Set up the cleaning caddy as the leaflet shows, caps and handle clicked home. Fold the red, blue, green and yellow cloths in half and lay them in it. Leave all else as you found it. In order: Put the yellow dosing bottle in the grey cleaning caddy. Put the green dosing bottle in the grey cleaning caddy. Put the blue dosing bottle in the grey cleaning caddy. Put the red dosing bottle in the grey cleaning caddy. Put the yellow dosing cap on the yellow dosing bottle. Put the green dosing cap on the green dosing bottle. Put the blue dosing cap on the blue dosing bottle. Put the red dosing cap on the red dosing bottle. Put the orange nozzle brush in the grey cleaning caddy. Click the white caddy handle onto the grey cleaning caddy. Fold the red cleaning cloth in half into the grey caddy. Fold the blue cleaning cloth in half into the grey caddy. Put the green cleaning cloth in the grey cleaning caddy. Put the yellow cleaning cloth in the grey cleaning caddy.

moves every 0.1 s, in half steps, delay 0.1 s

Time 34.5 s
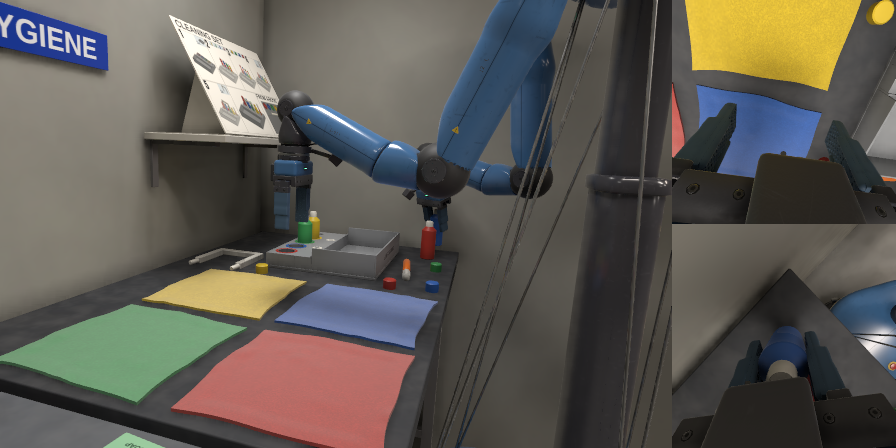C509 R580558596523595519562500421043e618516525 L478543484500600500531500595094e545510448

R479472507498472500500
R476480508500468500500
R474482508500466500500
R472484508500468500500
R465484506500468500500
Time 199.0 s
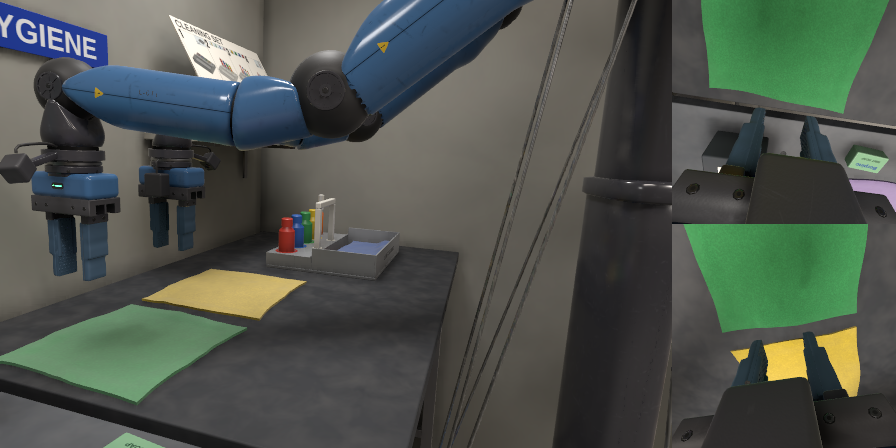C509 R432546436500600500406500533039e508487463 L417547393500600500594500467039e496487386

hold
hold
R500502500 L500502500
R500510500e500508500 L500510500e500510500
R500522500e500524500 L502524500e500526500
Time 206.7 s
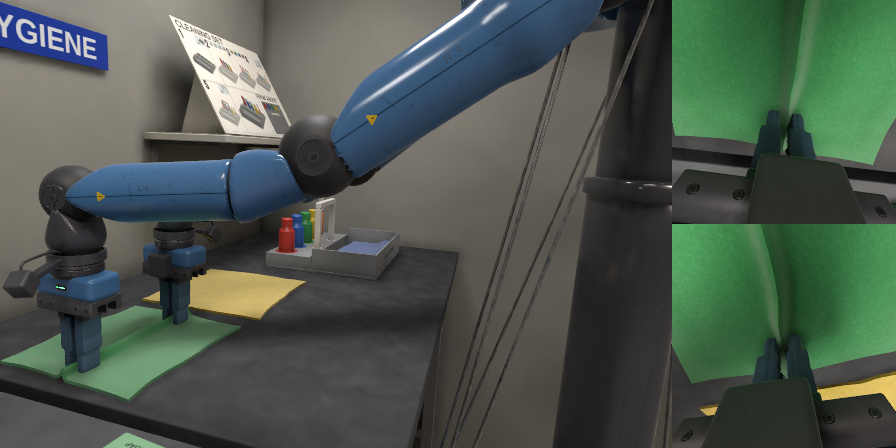C509 R433580438500600500406500535011e507508464 L416580395500600500594500465012e494505386

R502504500500500498494 L500504498500500500494
hold
hold
hold
R500504500500500500490 L502504500500500500490
hold
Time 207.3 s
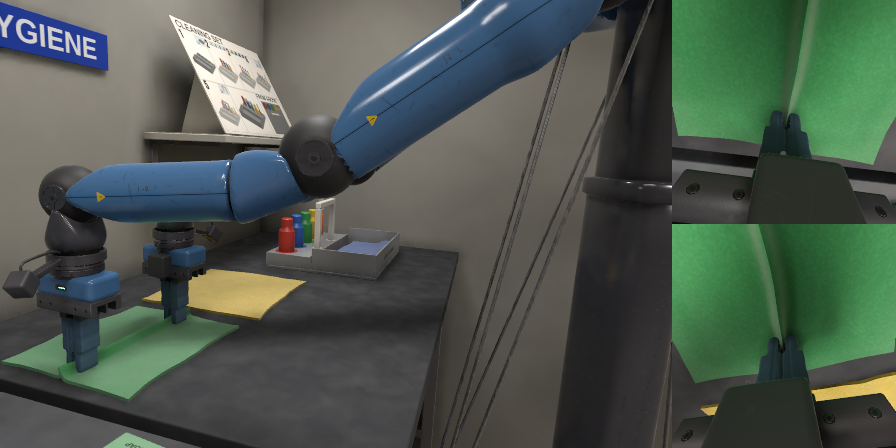C509 R433580438500600500407500536004e507507464 L416580395500600500594500465004e494506386

hold
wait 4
R502500500 L500500498
R502490500e502486500 L500490498e500484500
R500472500e498466500 L500472500e500468500
R500454500e498458500 L502454500e502462500
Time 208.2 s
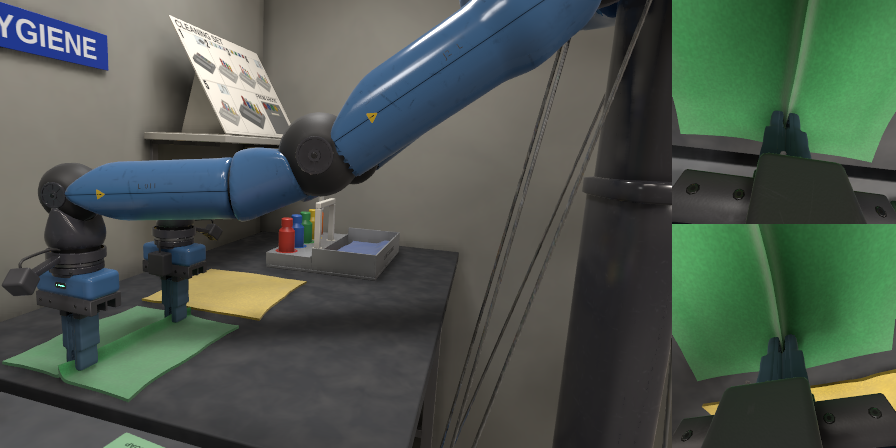C509 R432577438500600500407500536004e507504464 L416577395500600500594500465004e494502386

R502446500e502462500 L502446500e504464499
R504452501e502462500 L502452500e502462500
R502460500e500458500 L502460500e500460500
R500462500e498456500 L500462500e500458500
R498458500e498458500 L500460500e500458500
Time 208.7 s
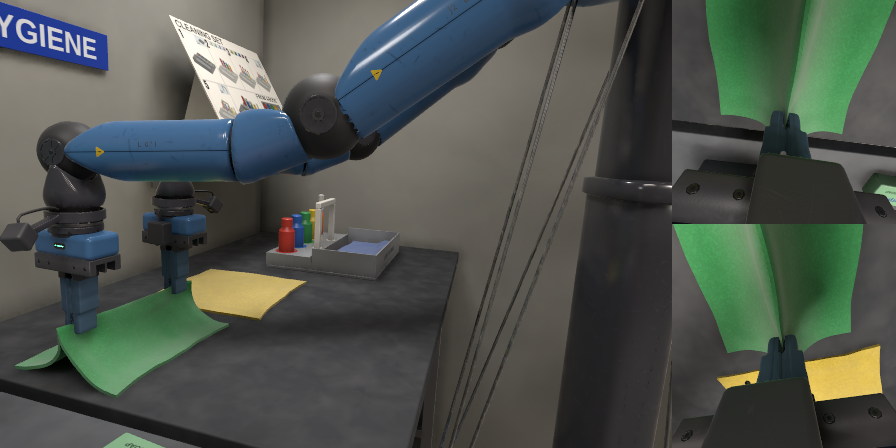C509 R433564438500600500407500536004e507493464 L416564395500600500594500465004e495492386

R500464500e498458500 L500464500e498458500
R502478500e498462500 L500476498e498462500
hold
R500498500 L500498500
hold
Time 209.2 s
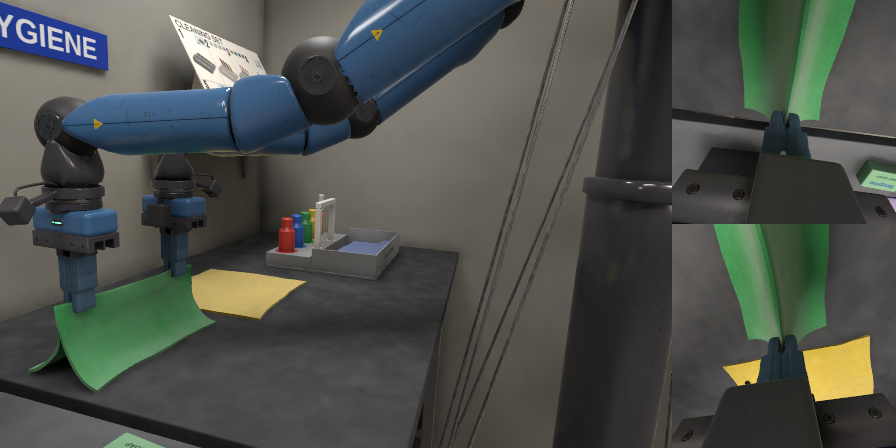C509 R433559438500600500407500536004e507486464 L416559395500600500594500465004e494484386

hold
hold
hold
R502494500 L502494500
R502488500 L500488500
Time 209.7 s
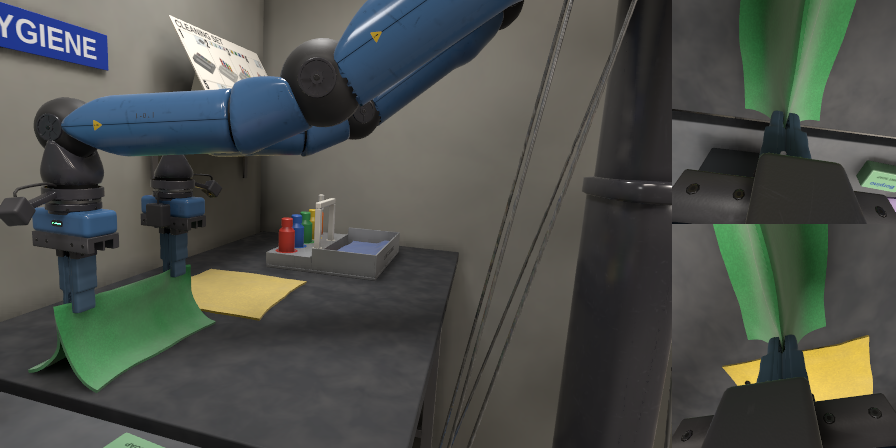C509 R433559438500600500407500536004e507486464 L416559395500600500594500465004e495485386

R502480500502500500500 L500478500500500502500
R500470500 L500470500
R502462500502500502500 L504464501502500502500
R504458501501500504500 L506458503503500505500
R510456504503500507500 L510454504503500507500
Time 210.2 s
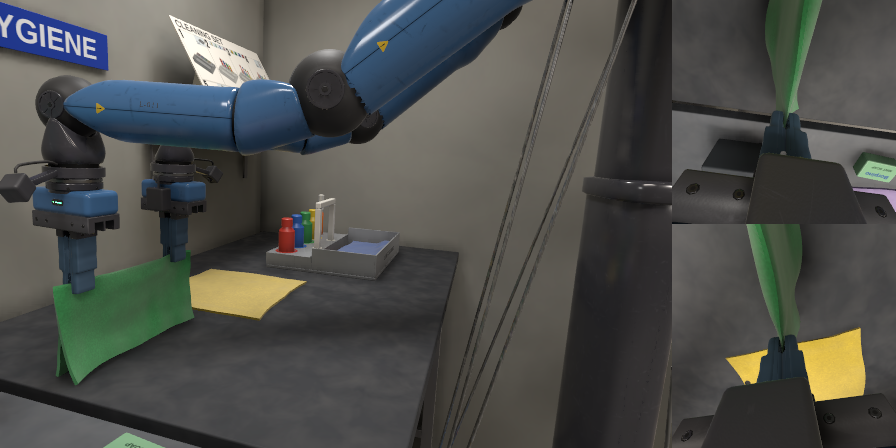C509 R433549438497600501407497536004e510489464 L417549395497600502593503464004e498489386

R515454507504500511500 L517454507503500509500
R526460514504496513500 L531460511504496513500
R535468522504492513500 L546468516506492515500
R542476527506490513500 L557474521506490513500
R546480530506490513500 L563480524504490513500
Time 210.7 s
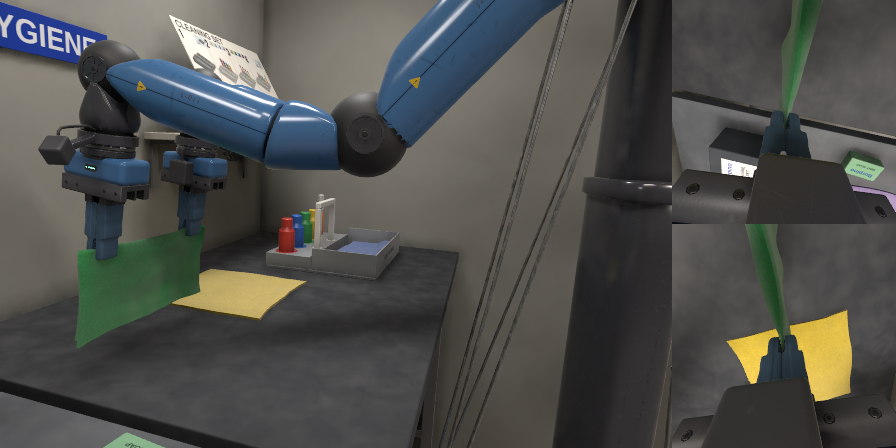C509 R440540442486599504406486531004e521500467 L426540399486599505594515469004e512501386

R546482530504488513500 L565482525504490513500
R546484530504488513500 L563484524504488513500
R545486532504488513500 L563486524504488513500
R546488530504488511500 L563488524504488511500
R548490530504490511500 L565490527503488509500
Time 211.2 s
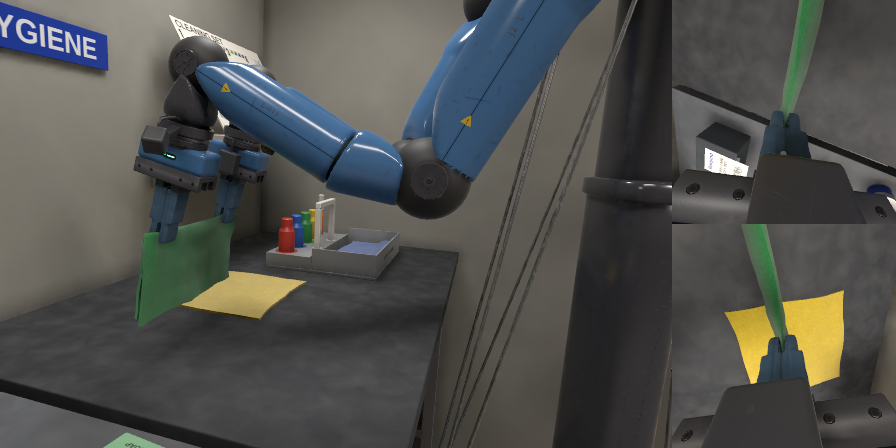C509 R453536451474596505406474520004e537511473 L444536406473596506594527480004e531512387

R548494530502490511500 L565492527501488508500
R546494528503488509500 L565494525501490508500
R546494528503488509500 L563494524503490509500
R543494525501490508500 L557494523503490509500
R537496522501492506500 L549494520501492506500
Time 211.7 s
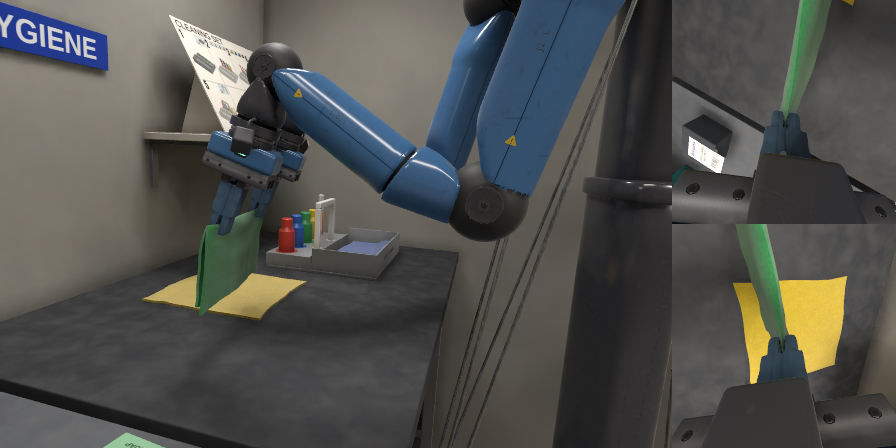C509 R466534459465594503407465510004e553517480 L461534413465594504593535490004e547517386

R526498516501494504500 L534496514501494504500
R513498508 L519500507502496502500
R506500503502498502500 L508500503
L502500500
hold
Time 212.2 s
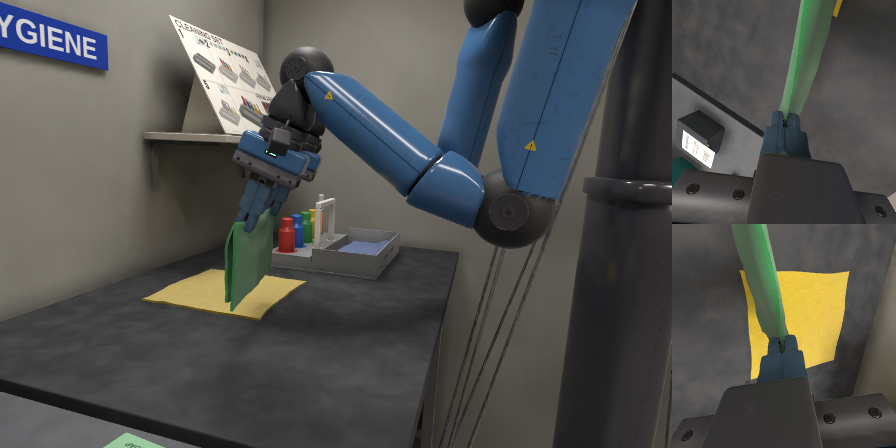C509 R470534461463593503407463507004e558518481 L466533415463593504593537493004e552518385

L500500500500498502500
R500498500
hold
hold
hold
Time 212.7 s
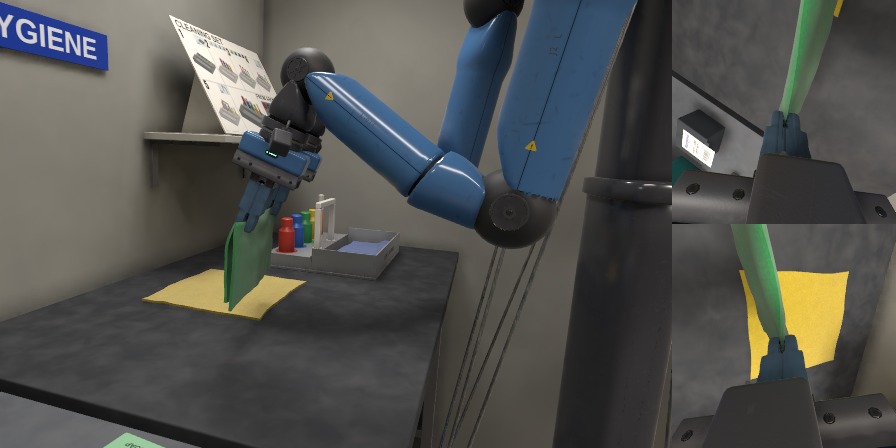C509 R470534461463593503407463507004e558518481 L466533415463593503593537493004e552518385

L500498498
L500498498
hold
hold
hold
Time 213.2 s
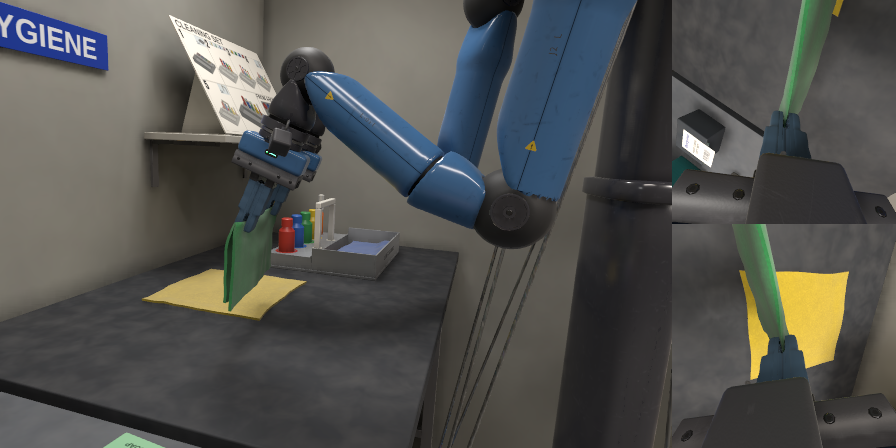C509 R470534461463593503407463507004e558518481 L466533415463593503592537493004e552518385

B500498498
B498491493
B494481486
B491472479
R504498511 B489464473
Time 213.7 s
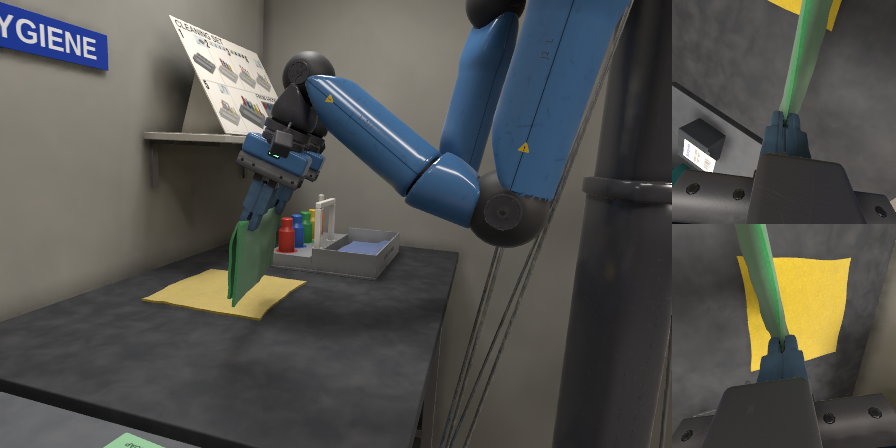C509 R473534472463593505408463510004e563518490 L468534426463593505592537490004e553518394

B488458468
B487455465
B486455464
B486456466
R501498496 B487460469
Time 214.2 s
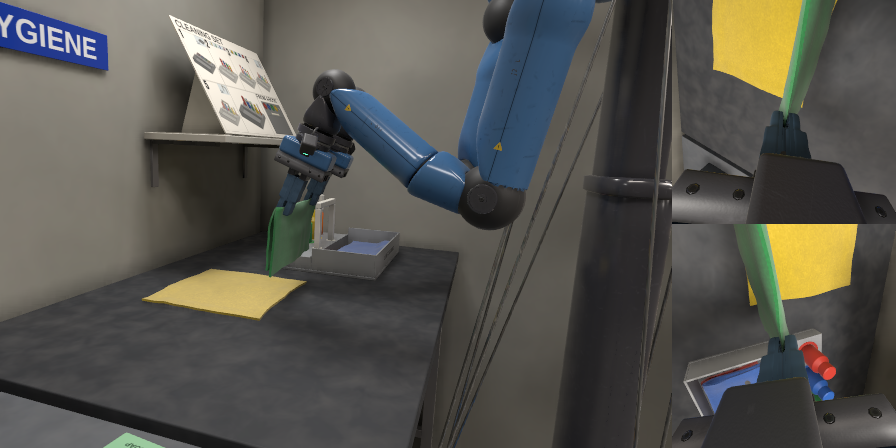C509 R490534511464593509410463522004e580518516 L479533466464593509590537478004e558518422

B489465472
R500498498500502500500 B492472478
B495481485
L495502495500502500500 B498491492
hold
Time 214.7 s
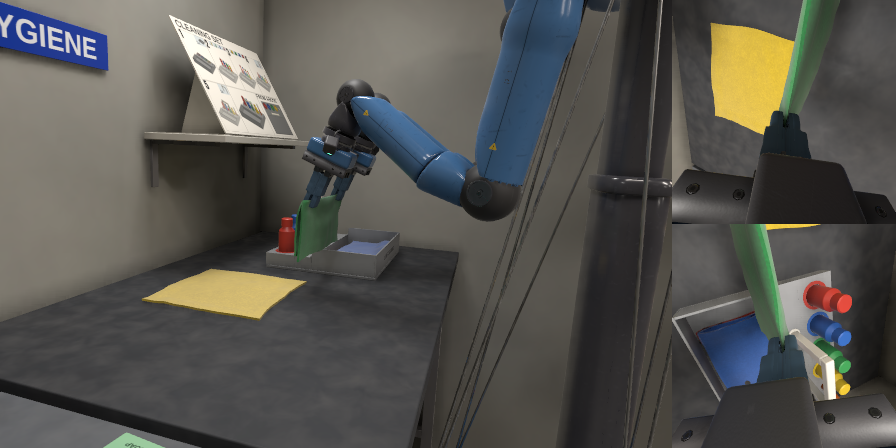C509 R501534532464593511412463529004e591518529 L487533488464593511588538471004e563518437

hold
hold
R502500500
hold
hold
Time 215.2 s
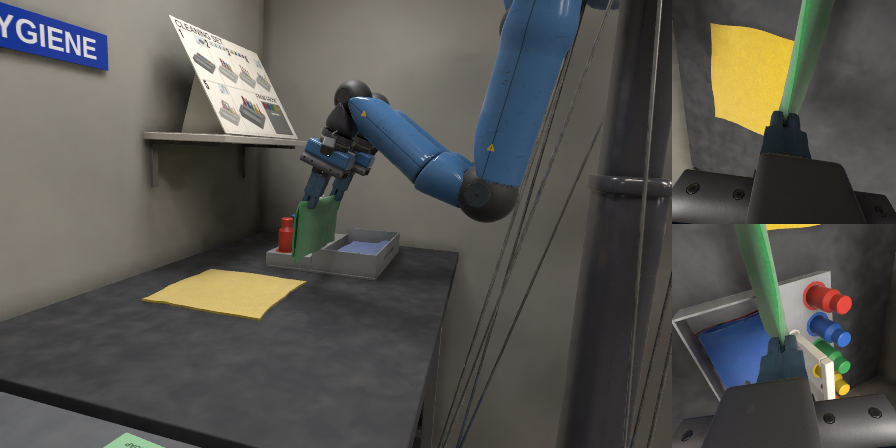C509 R501534531465593512412463529004e591518529 L486533487464593512588538471004e562518437

hold
hold
hold
hold
hold
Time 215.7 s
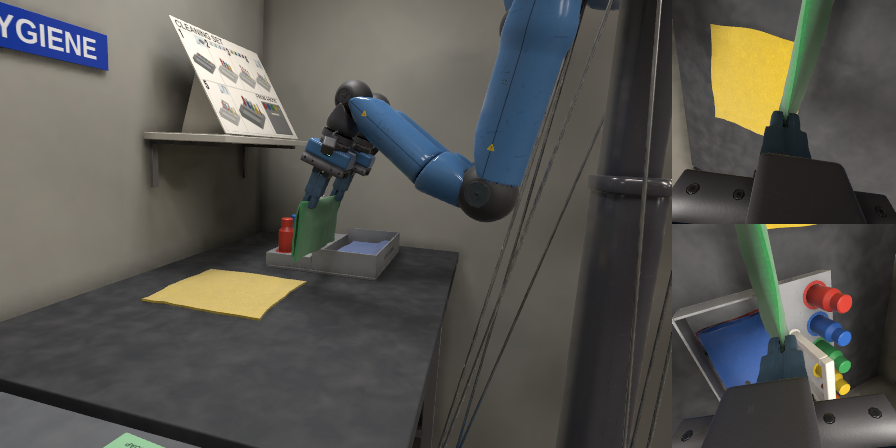C509 R500534530465593512412463529004e591518529 L486533486465593512588537471004e562518437

hold
hold
R503500509 L503500509
R505500519 L505500519
R510498536 L510498536
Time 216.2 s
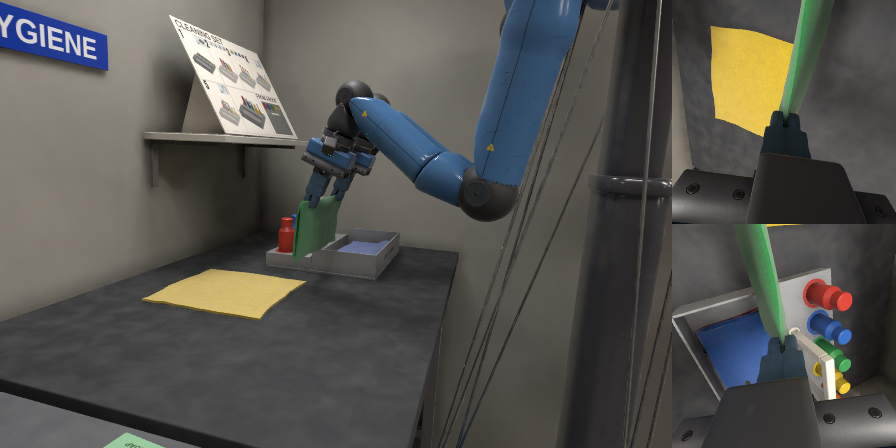C509 R501534532465593512412463529004e592518530 L487533488464593512588538471004e562518438

R516498553 L516498551
R522500566 L520498566
R522498575 L522500575
R522498577 L522500577
R522498577 L522500577500500498500
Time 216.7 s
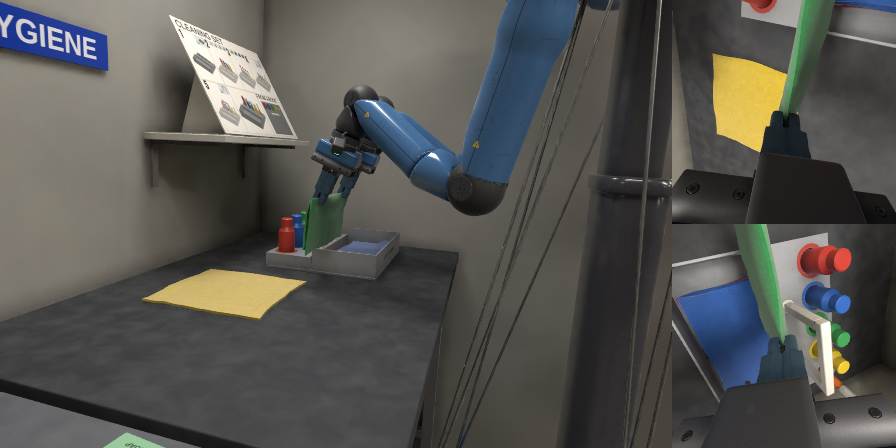C509 R506533550465593511412463529004e596518533 L492533507464593511588537471004e559516446

R522498575502500498500 L522498575
R522498577 L524498575
R522498577 L524498577
R522500575 L522498577
R521502570 L519502570
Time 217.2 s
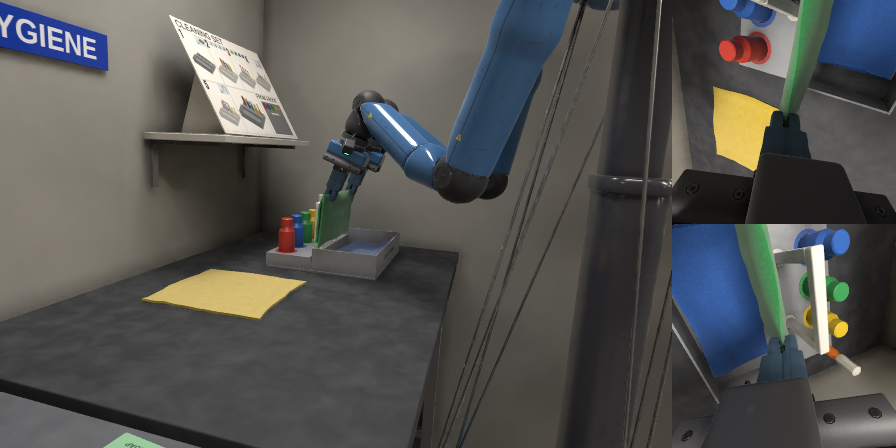C509 R512533571465593512411463528004e596518536 L498533528465593511589537472004e556512459

R516506563500500498500 L516506561500502498500
R512512553 L514512551
R508516540498502498500 L510518540501500496500
R506526527498502498500 L506526527
R505534517 L505534517
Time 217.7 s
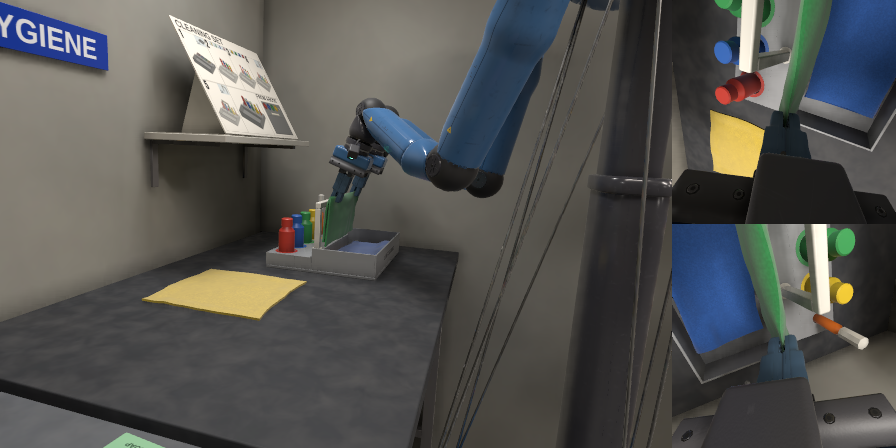C509 R515538585467594511411465528004e594518539 L501538541467594511590534472004e555508467

R507538507500502498500 L507538507500502500500
R510538500 L508538499498502498500
R513534494500500498500 L513534496
R517530495499500496500 L519530493498500498500
R523530494497500493500 L524528492499500494500
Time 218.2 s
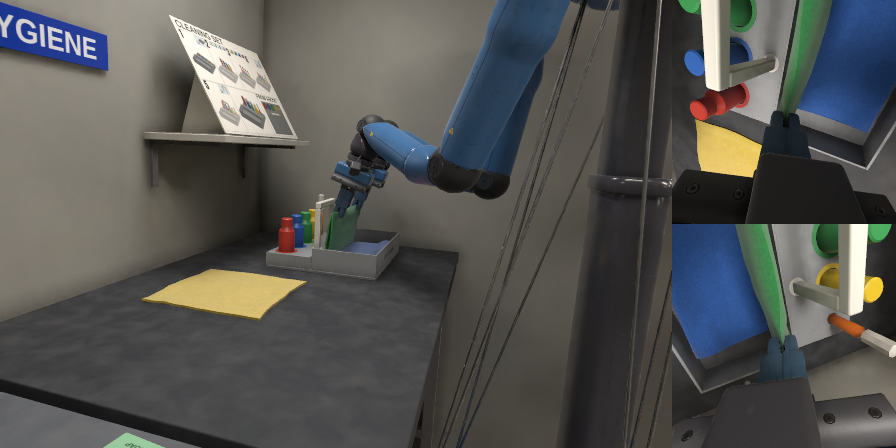C509 R519548585470595510410468529004e598518537 L505548541469595510590532471004e556509465

R526530492497502493500 L526528492497502491500
R528528490497502491500 L528530490497502491500
R530528491498500489500 L530530491497500491500
R530528491498500489500 L528528490496500489500
R528528490496500489500 L528528490496500489500
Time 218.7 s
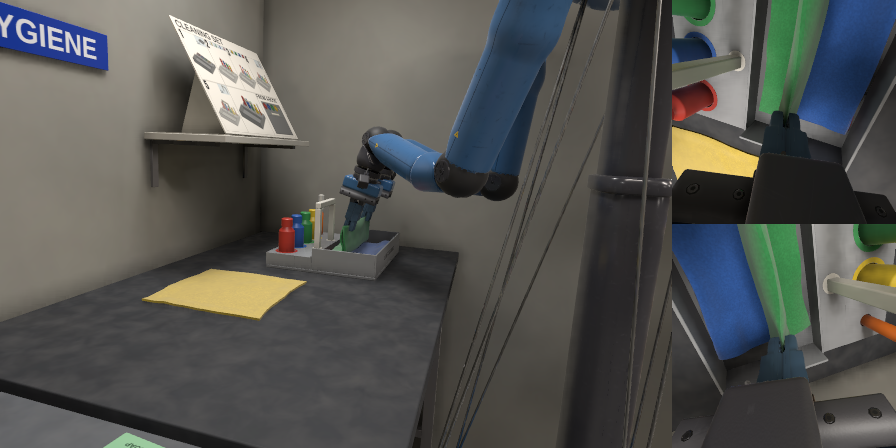C509 R526556583477597508408475529004e603519534 L512556539477597508592525470004e558511462

R528528490496500489500 L528528490496500489500
R528528490496500487500 L528528490496500487500
R526528490496500485500 L528528490496500485500
R526528492494500485500 L526526490496500485500
R526526492494500485500 L524524492494502485500
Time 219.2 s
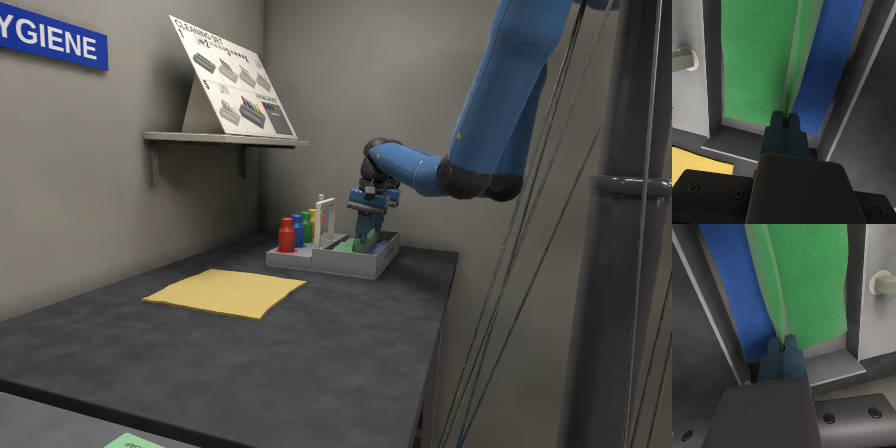C509 R534564580490599504405489530004e604519533 L520564536489599504595511470004e559512461

R523522494494500485500 L523524494494502485500
R519520493496500485500 L519520495496500485500
R513514496498500488500 L513514494496500487500
R509508497497500491500 L509508495497500491500
R504504499497500495500 L505504497499500494500
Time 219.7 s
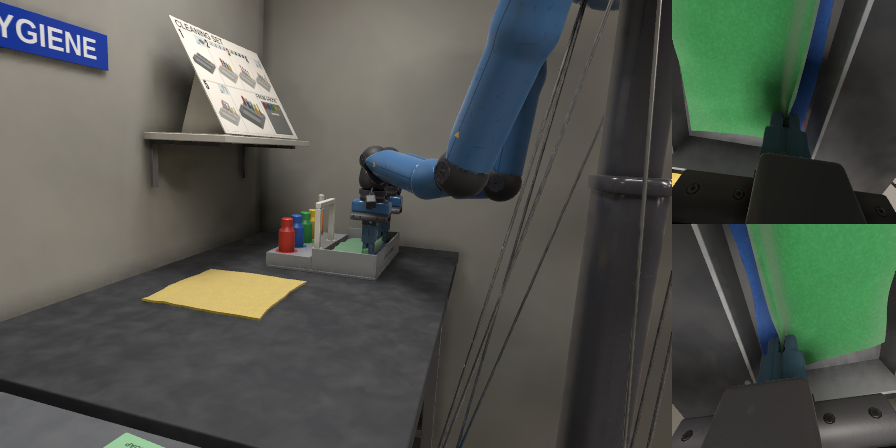C509 R537568579500600501405499530004e603519533 L524568535499600501595501469004e558511462

R502502498 L502502498
hold
L502500500
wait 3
R502500500 L502500500
hold
hold
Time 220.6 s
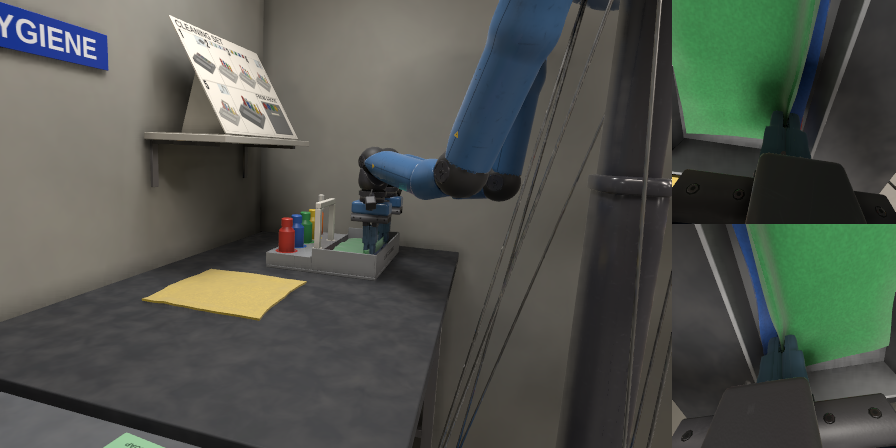C509 R538569579500600500405500530004e603519534 L524569535500600501595500469004e558511462

hold
R500500500500500500512 L500500500500500500512
hold
L502500500
hold
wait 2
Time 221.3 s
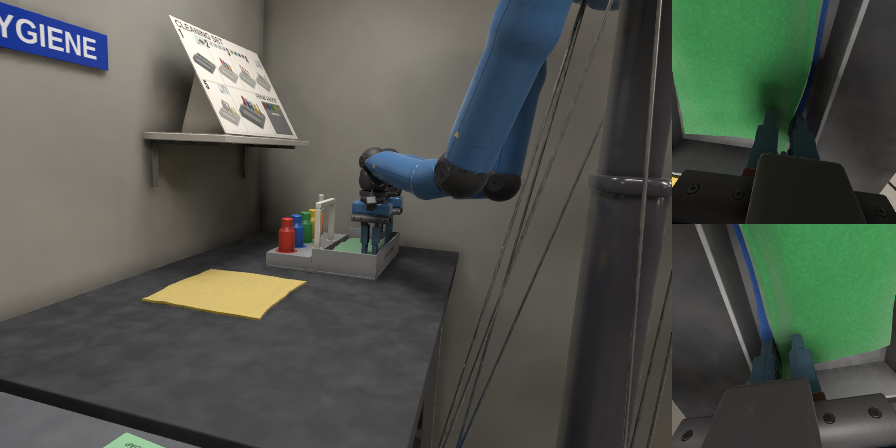C509 R538569579500600500405500530016e603519534 L524569535500600501595500469016e558511462

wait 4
R502494500 L500494500
R502490500 L500490500
R500482500 L500482500
R500472500500500500503 L500472500500500500503
R498464498 L498464498
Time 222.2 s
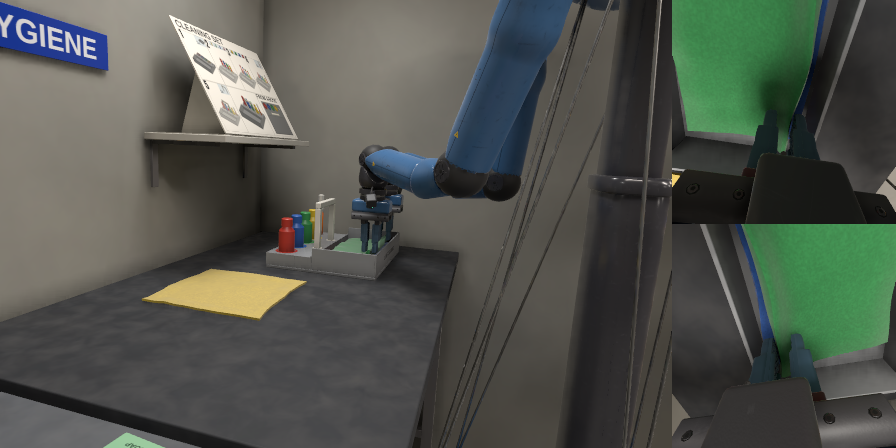C509 R538566579500600500405500530016e603519534 L524566535500600501595500469016e558511462

R497460495500500498510 L497460495500498500510
R493456493 L493456493
R491456490 L491456490498500500512
R493468493 L493468493
R497480495 L495480495
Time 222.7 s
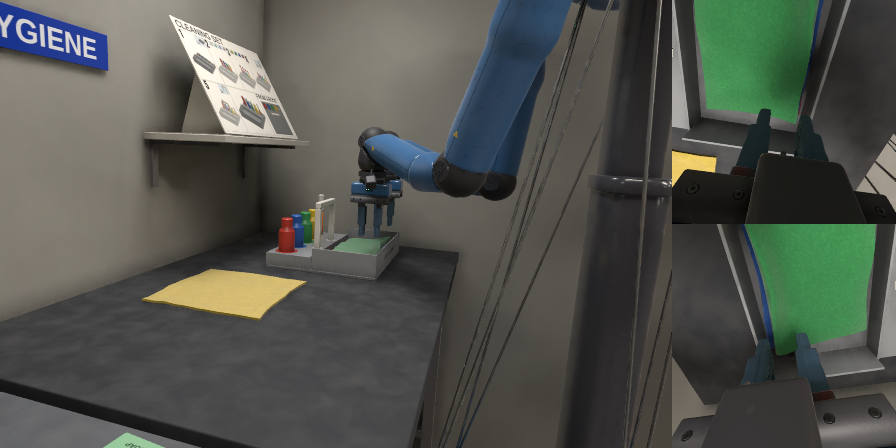C509 R536555577501600501405500530026e600519535 L523555533500600500595500470028e557511463

hold
R500498500500500500503
R500500500 L500500500
hold
hold
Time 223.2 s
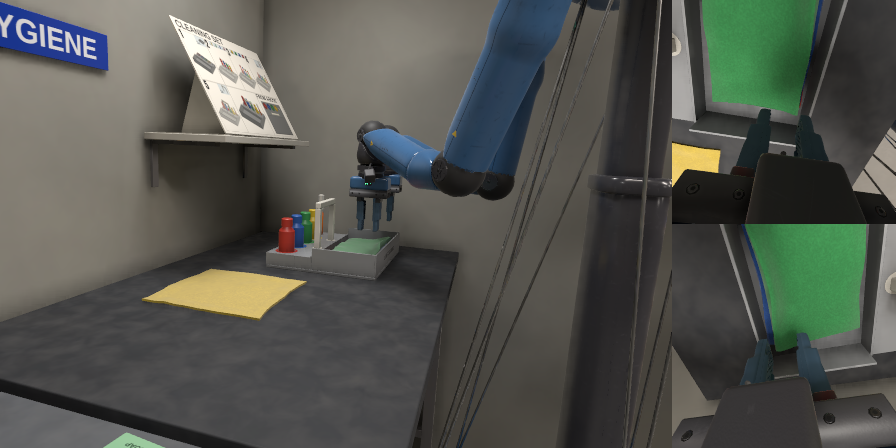C509 R536553577501600501405500530029e600519535 L522553533501600500595500470028e557510463

hold
B502504500
B507515500
B514529500
B519539500
B521543500
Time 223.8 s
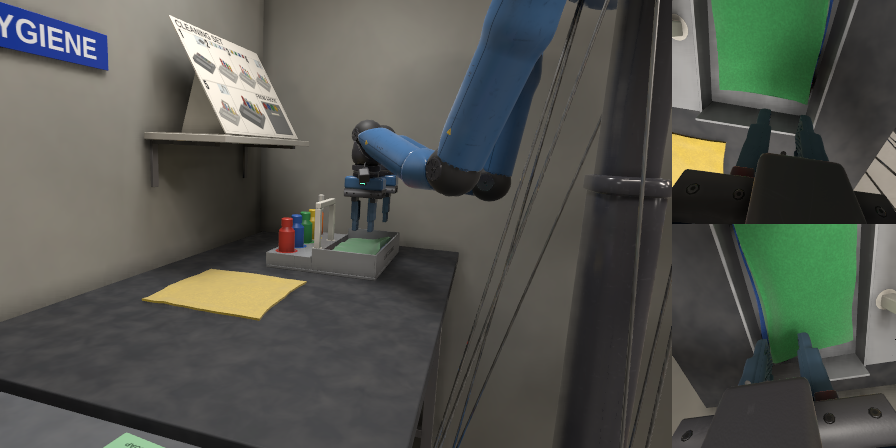C509 R529553569500600500405500530029e591519527 L515553525500600500595500470028e548510454

B519539500
B514528500
B506512500
hold
hold
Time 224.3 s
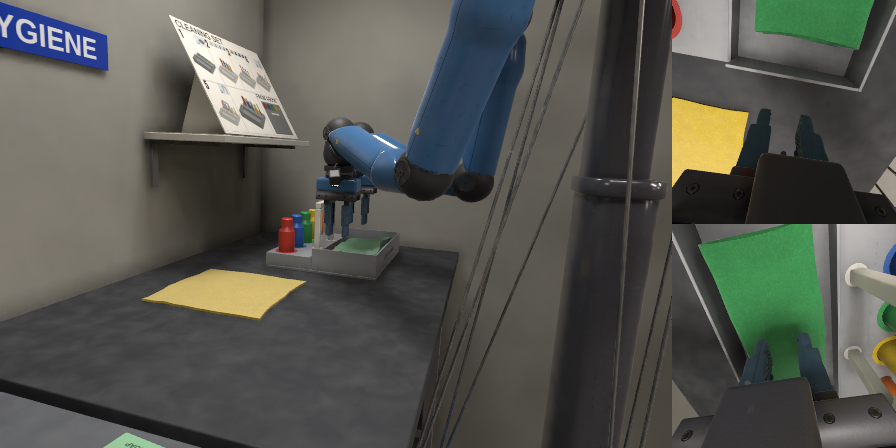C509 R518553558501600501405500530029e582519517 L504553514501600500595499470028e539510444

hold
hold
hold
hold
hold
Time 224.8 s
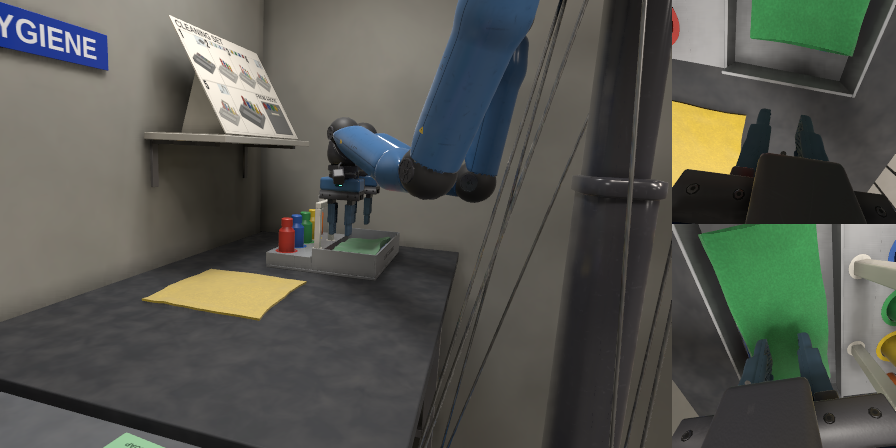C509 R518553558501600501405501530029e582519517 L504553514501600500595499470028e539510444

hold
hold
R495500491 L495500491
R487500478 L487500478
R478500460 L476502460
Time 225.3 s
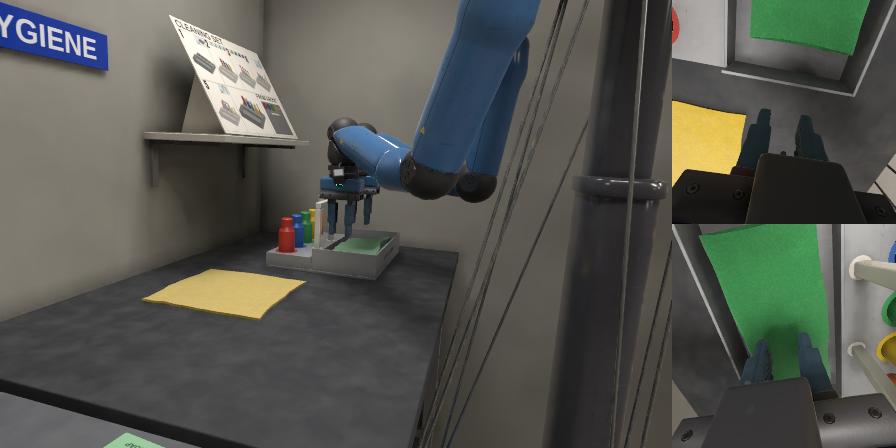C509 R517553556501600501405500530029e582519517 L503553512500600500595500470028e539511443

R470502447502500502500 L470502447502500502503
R464502433501500504500 L464504435501500504500
R459502427499500504503 L459504428
R456502422499500504500 L458502424499500504500
R456504422499500504500 L456502422
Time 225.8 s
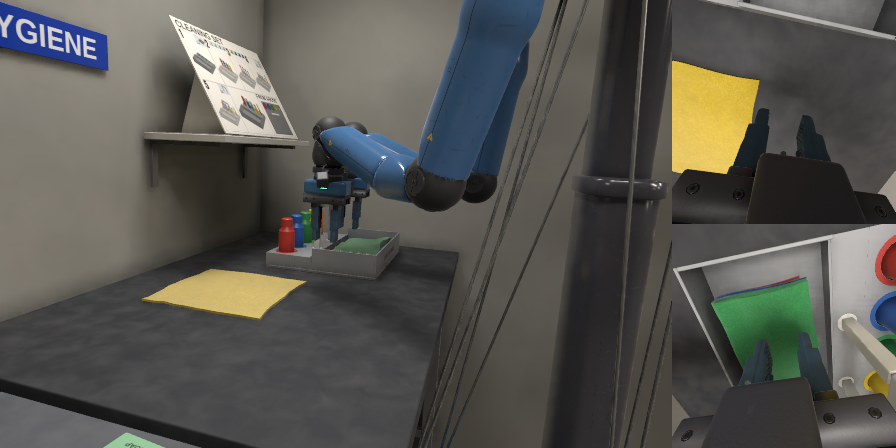C509 R506554536498600502405497530032e581519515 L492554492498600501595503470031e540515431

R456504422499500504500 L456504422499500504500
R454504424499500504500 L456506424499500504503
R451506427499500504500 L451508429
R444508432499500504504 L446510436501500504500
R436514445499500504500 L438514445
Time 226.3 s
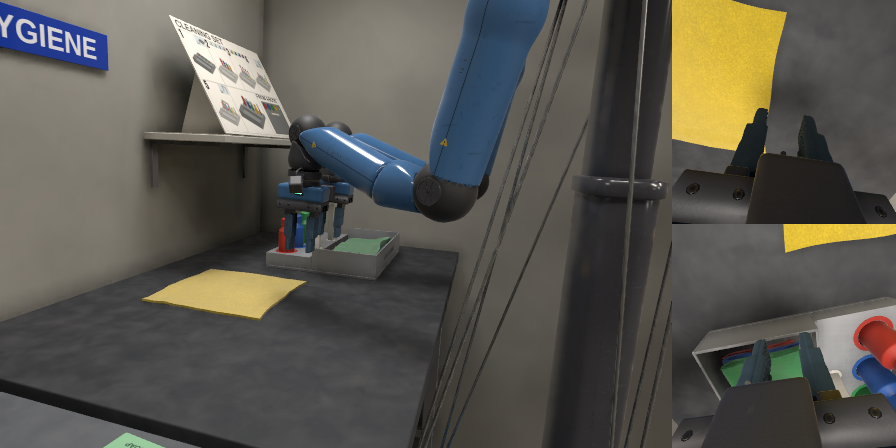C509 R494556517495600502405495530036e574518513 L480556474495600502595505469034e541517422

R430518456499498504500 L432518455499498504503
R425520463499498504500 L427522464499498504500
R424522467499500504503 L426524468501498504500
R424522469501498504500 L426522470501498504500
R426522472501498506500 L428522472501498506500
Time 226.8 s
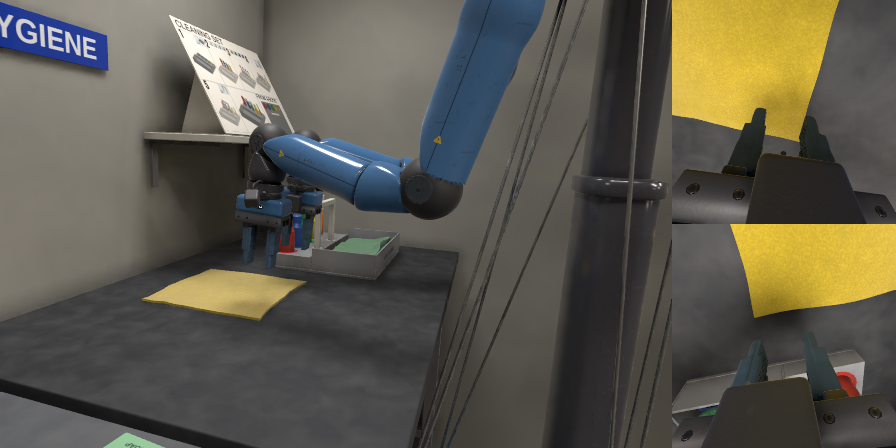C509 R474562507492600503405492529039e558513510 L460562464493600503595508471037e533515423

R429520478 L431522479
R433520487 L435520485499500504503
R441516499500498502500 L444516495500498502500
R453512504 L455512503
R468508507 L471508505
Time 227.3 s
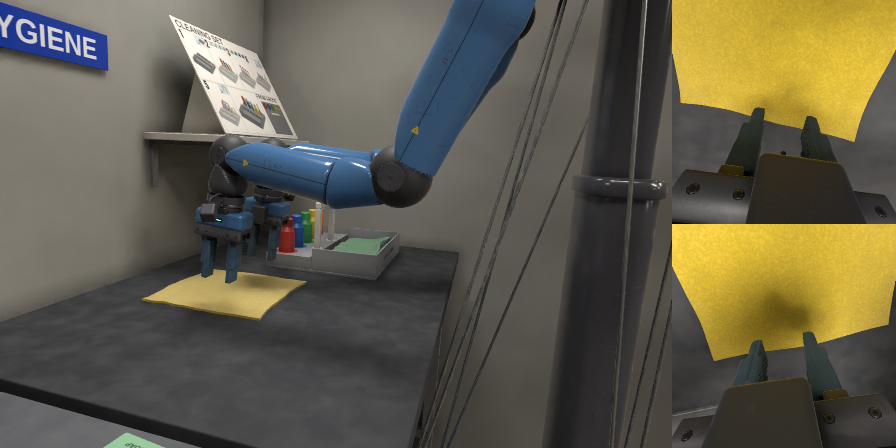C509 R456567504490600503404490528039e542506508 L443568460490599503596510472040e522511425

R481504505 L483504503
L493500503
hold
hold
hold
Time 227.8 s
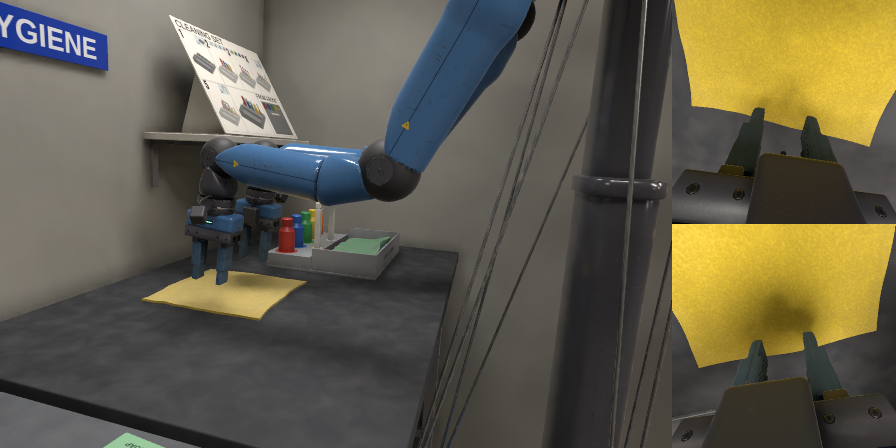C509 R454568504490599503405490528039e540504508 L441568461490599503595511472040e520510426

L500500500
hold
R498500500 L498500498
hold
hold
hold
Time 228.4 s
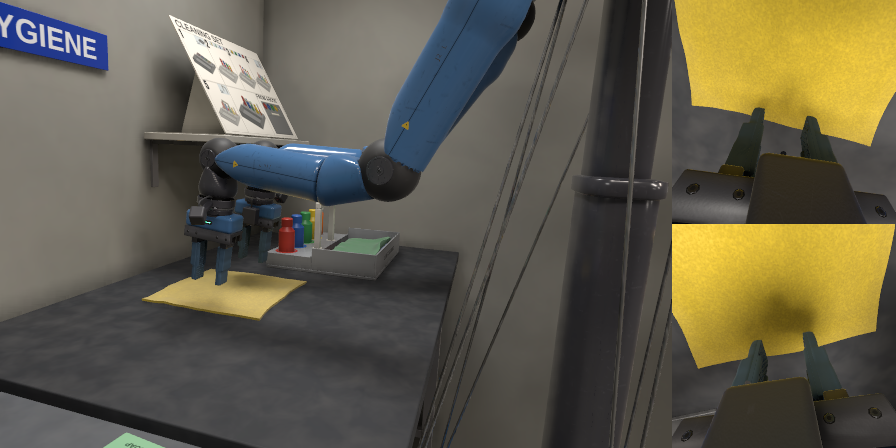C509 R454568504490599503404490528039e540504508 L441568461490599503596510472040e520510426

R500504500 L500504500
R500510502498500498500 L500510500498500498500
R497518504499500494500 L498518502497500493500
R497526506497500491500 L495526503497500491500
R497534508496500489500 L495534503498500489500
R496536510498500489500 L495536503498500489500
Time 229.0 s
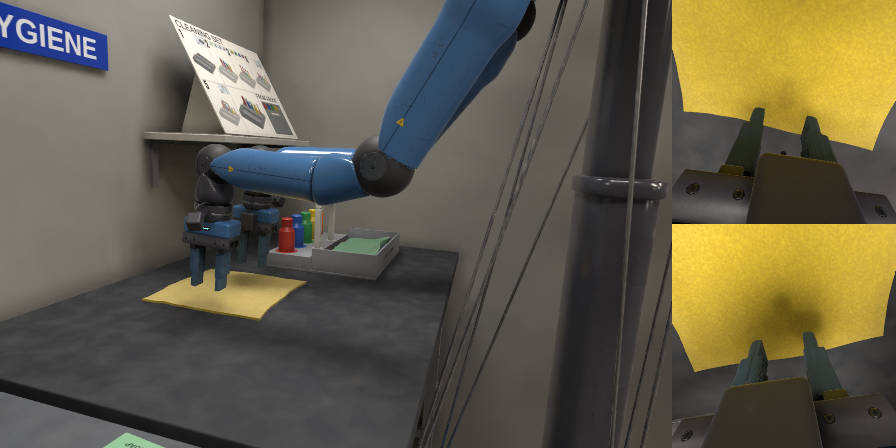C509 R454573505495600501404495528039e534500509 L441573461495600501596505472040e515507428

R499528506499500494500 L498526502497502493500
R500518502498500498500 L500516500
R502510500 L502510500500500500500
R502506500 L502508500
R500506500 L500504500
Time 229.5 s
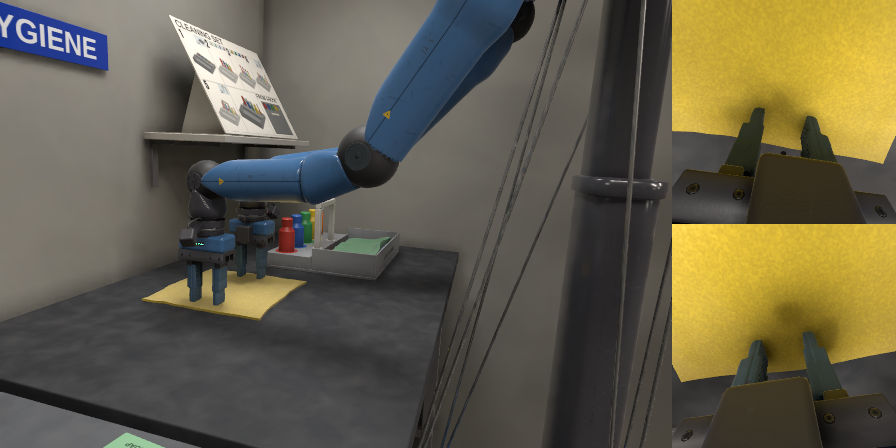C509 R453579506500600500404500528039e530497509 L440579461500600500596500472040e512505429

L500504500500500500497
R500502500
L500502500
hold
hold
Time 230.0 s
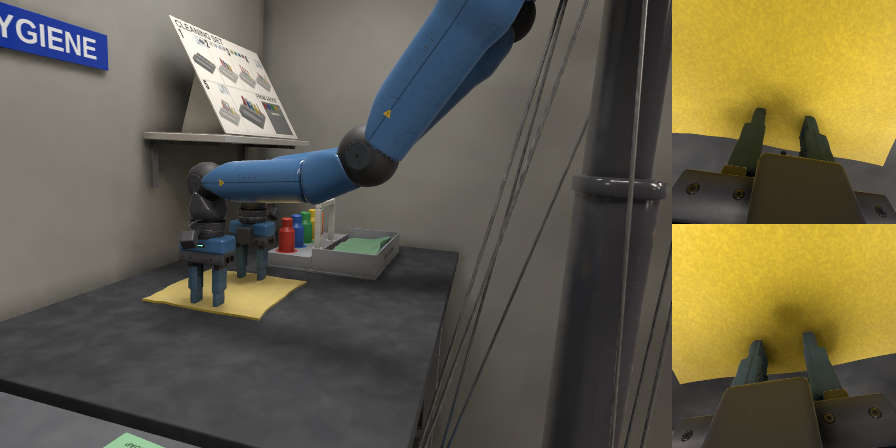C509 R453580506499600500404499528039e530496509 L440580461500600500596500472037e512505429

hold
hold
R500502500500500500494 L500502500500500500496
hold
R500502500500500500494
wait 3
R500502500500500500495 L500502500500500500494
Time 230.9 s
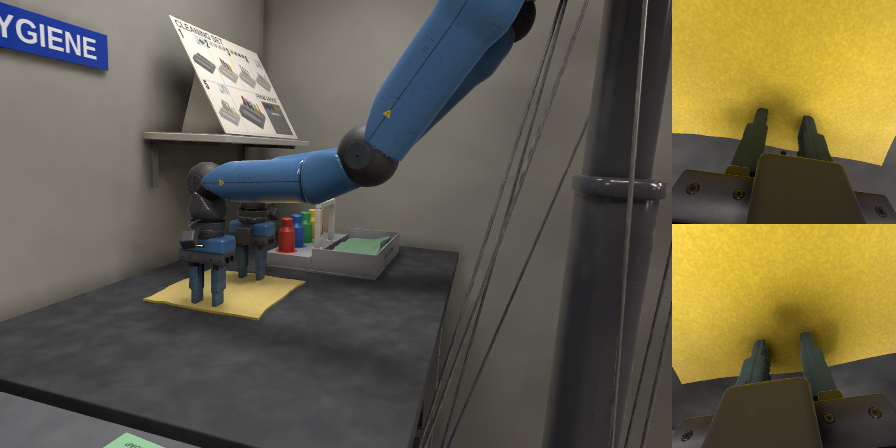C509 R453580506499600500404499528033e530497509 L440580461500600500596500472028e512505429

hold
hold
hold
hold
hold
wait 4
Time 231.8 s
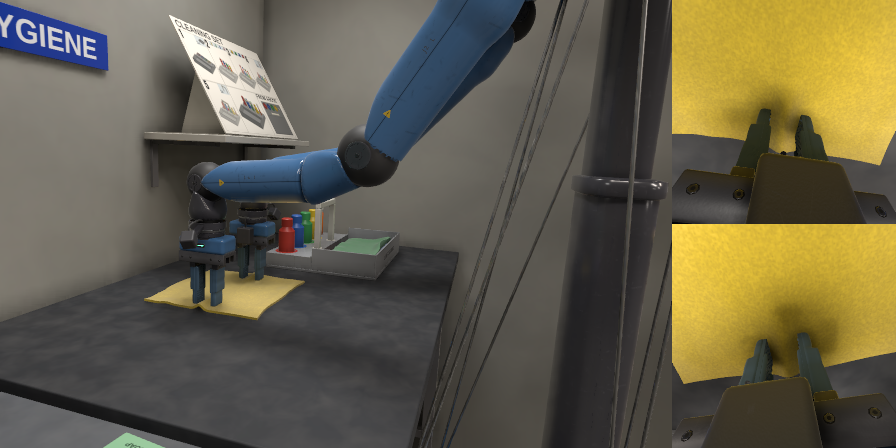C509 R453580506499600500404499528029e530497509 L440580461500600500596500472028e512505430

R500502500500500500495 L500502500500500500496
hold
L500502500500500500496
hold
R500502500500500498495 L500502500500500500494
